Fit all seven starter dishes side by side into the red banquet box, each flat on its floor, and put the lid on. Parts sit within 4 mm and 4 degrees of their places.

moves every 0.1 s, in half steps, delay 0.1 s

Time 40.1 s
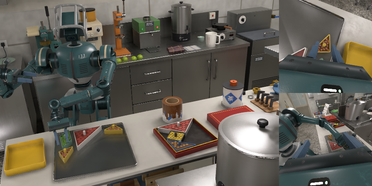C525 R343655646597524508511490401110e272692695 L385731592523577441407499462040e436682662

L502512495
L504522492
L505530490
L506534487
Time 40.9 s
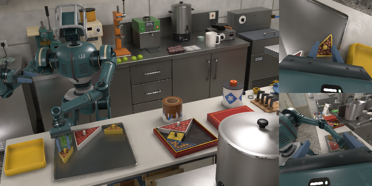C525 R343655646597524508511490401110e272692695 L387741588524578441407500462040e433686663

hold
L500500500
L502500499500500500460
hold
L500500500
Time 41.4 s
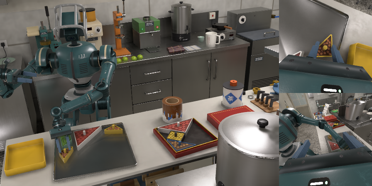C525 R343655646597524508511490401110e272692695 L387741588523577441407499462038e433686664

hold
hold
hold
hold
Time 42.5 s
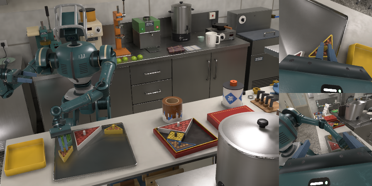C525 R343655646597524508511490401110e272692695 L387739588523577441407499462013e434685663

L500424500
L501428502
L501446502
L500466500
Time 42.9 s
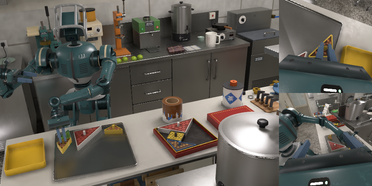C525 R343655646597524508511490401110e272692695 L387724588523578441407499462013e436678661

L500486500
L500494500
hold
hold
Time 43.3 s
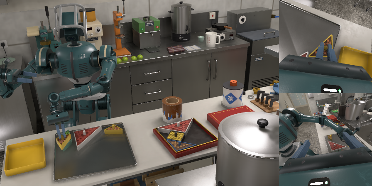C525 R343655646597524508511490401110e272692695 L387720588523577441407500462013e436676661

hold
B499503500
B497507500
B495513500
B493518501
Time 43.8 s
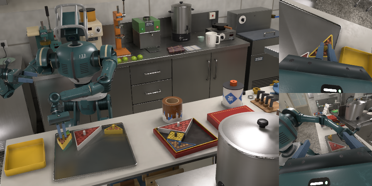C525 R345655647597524508511490401110e275692695 L390720589524577441407500462013e439676662

L500500500 B492523501
B491526500
B490530500
B488533501
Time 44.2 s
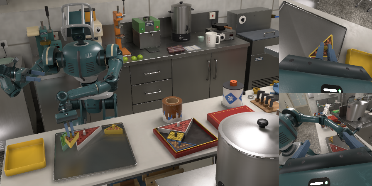C525 R357655651597524509511490401110e286692699 L401720592524577441407500462013e450676665

B487535501
B487536501
B487537500
B487538500
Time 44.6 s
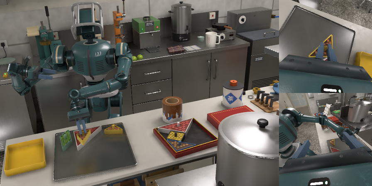C525 R371655655597524509511490401110e298692702 L415720596524577441408500462013e462676669

B487537501
B488535501
B489532501
B490530500
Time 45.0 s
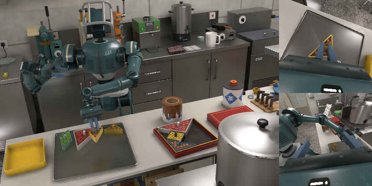C525 R387655660597524509512490401110e314692707 L431720601524577441408499462013e478676674

B490526500
B492522500
B494517501
B496513501
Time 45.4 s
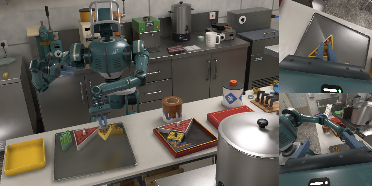C525 R398655663597524509512490401110e326692710 L442720605524577441408499462013e490676678

B497508500
hold
hold
hold
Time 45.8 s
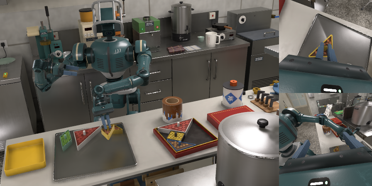C525 R401655664597524509512490401110e330692711 L445720606524577441408499462013e494676679

hold
hold
hold
hold
L509500501500502500500
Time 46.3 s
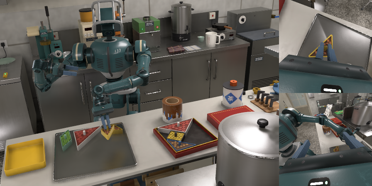C525 R400655664597524509512490401110e330692711 L445720605524577441408500462013e494676679

L522498500500506500500
L540498500500510500500
L559500499500514500500
L578500498500520500500
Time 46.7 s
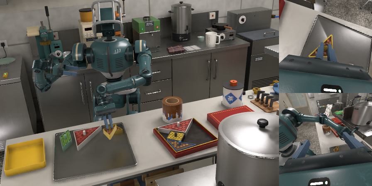C525 R400655664597524509512490401110e330692711 L449719606522577441406500465013e500676679

L592498500500522500500
L601498501500524500500
L603500500500526500500
L604500499500526500500
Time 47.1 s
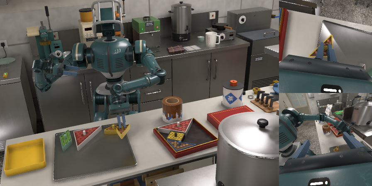C525 R400655664597524509512490401110e330692711 L471720606510577438401500483013e528677685

L603500502502526499500
L603500502501526497500
L603500502499526498500
L603500502500526500500e570482555
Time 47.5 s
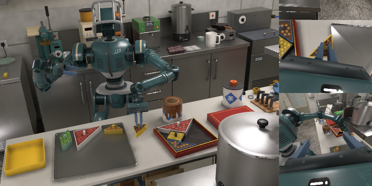C525 R400655664597524509512490401110e330692711 L493720607499578437400500503013e547676697

L603500502500526500500
L603500502500526500500
L603502502500526500500
L603500502502526499500
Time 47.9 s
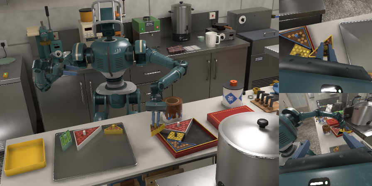C525 R400655664597524509512490401110e330692711 L512720608488578438402500519013e556673706

L602498504500526500500
L600500505500526500500
L598506504499526498500
L592512502499526498500
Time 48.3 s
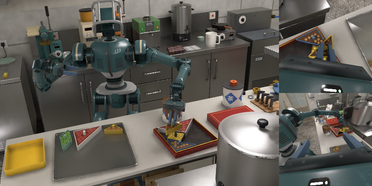C525 R400655664597524509512490401110e330692711 L537720609475578442408500539013e562673714

L585520504500524500500
L567532502500518500500
L548542501499514498500
L526536501
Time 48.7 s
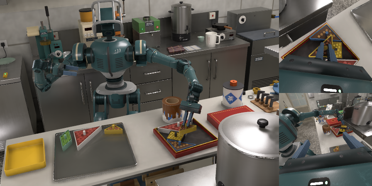C525 R400655664597524509512490401110e330692711 L553724609468578446414500551013e561675712

L511524500
L502510499500500500500
L500504500
hold
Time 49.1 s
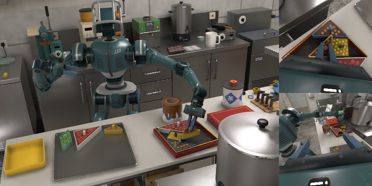C525 R400655664597524509512490401110e330692711 L556729609466578447416500554013e559678711

hold
hold
L503502501
L505506502
L503516503
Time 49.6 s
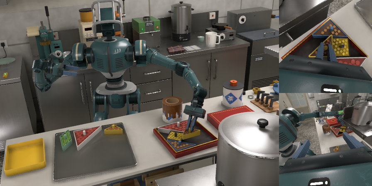C525 R400655664597524509512490401110e330692711 L557730609467578447416501554013e559678711

L501522502
L498526501
L498524501
L496524501
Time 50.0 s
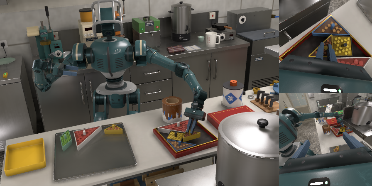C525 R400655664597524509512490401110e330692711 L557735610466578447416501554013e558680710

L496520501
L494516502
L496512501
hold
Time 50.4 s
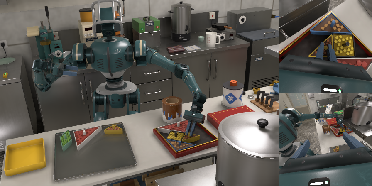C525 R400655664597524509512490401110e330692711 L556739610467578447416501554013e558681710

hold
hold
L500502500500500500511
hold
hold
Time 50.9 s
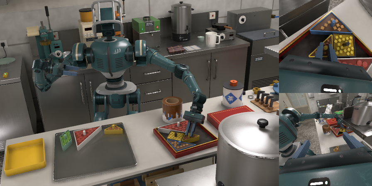C525 R400655664597524509512490401110e330692711 L556739610466578447416500554021e558682710

hold
L501494502500500500516
L501484502
L502466506
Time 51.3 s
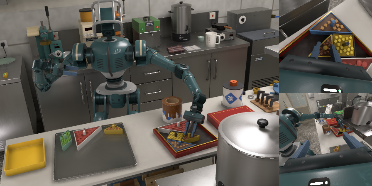C525 R400655664597524509512490401110e330692711 L556739610466578447416500554037e558682711

L501444508
L482436513
L446440516
L415460519498502501500
